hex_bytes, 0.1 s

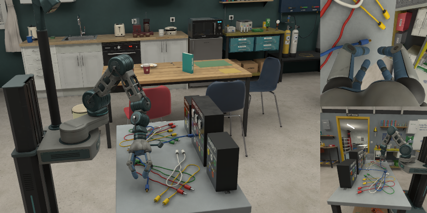R -116 790 1255, 0 75 -66, -71 -47 -53, 37, tips 0 -28 157, 28 0 157, 0 28 157, -27 0 157. Base. Camera 862, -1 35 94, 100 3 0

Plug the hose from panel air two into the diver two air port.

8497BF8347AA84E820C43800800800800800800800800800800800800800800800
